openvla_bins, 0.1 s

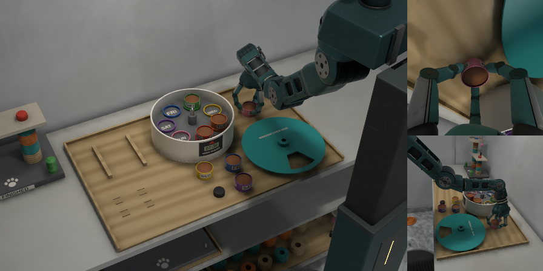R 166 -104 2054, -8 82 57, -52 46 -72, 50, tips 0 -33 152, 28 16 152, -29 17 152. Base. Camera 1333, 0 -74 -67

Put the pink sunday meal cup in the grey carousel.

124 122 118 128 128 128 60 128 128 128 128 128 128 128 128 128 128 128 128
